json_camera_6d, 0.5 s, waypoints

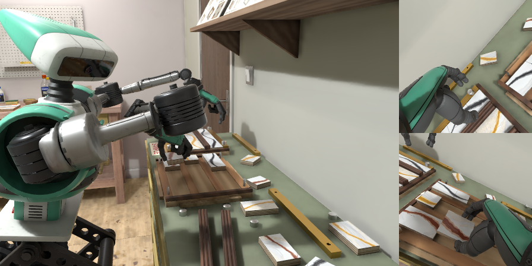R -86 79 1100, 3 85 53, 97 -15 19, 51, tips 15 14 124, 23 80 126, 6 80 125, -10 43 56, -22 41 51. L 49 -53 1365, 2 97 25, -100 -1 9, 64, tips 15 -7 124, 24 -87 126, 6 -86 125, -10 -40 66, -21 -39 60. Base. Camera 463, -2 -97 -25
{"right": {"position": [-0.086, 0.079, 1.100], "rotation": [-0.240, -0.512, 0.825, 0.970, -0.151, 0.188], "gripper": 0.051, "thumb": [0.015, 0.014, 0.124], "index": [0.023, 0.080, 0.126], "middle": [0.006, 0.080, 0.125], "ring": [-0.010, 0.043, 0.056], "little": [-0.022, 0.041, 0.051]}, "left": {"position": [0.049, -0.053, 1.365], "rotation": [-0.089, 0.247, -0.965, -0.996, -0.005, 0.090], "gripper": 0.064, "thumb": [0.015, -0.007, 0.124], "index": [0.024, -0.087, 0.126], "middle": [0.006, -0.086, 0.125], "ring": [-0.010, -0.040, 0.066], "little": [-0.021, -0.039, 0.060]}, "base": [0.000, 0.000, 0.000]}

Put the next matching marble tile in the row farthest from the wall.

{"right": {"position": [-0.086, 0.109, 1.107], "rotation": [-0.243, -0.494, 0.835, 0.969, -0.156, 0.190], "gripper": 0.036, "thumb": [0.016, 0.023, 0.123], "index": [0.023, 0.076, 0.125], "middle": [0.006, 0.076, 0.124], "ring": [-0.011, 0.043, 0.056], "little": [-0.021, 0.041, 0.052]}, "left": {"position": [0.049, -0.052, 1.366], "rotation": [-0.089, 0.247, -0.965, -0.996, -0.006, 0.091], "gripper": 0.064, "thumb": [0.015, -0.007, 0.124], "index": [0.024, -0.086, 0.126], "middle": [0.006, -0.086, 0.125], "ring": [-0.010, -0.040, 0.066], "little": [-0.021, -0.039, 0.059]}, "base": [0.000, 0.000, 0.000]}
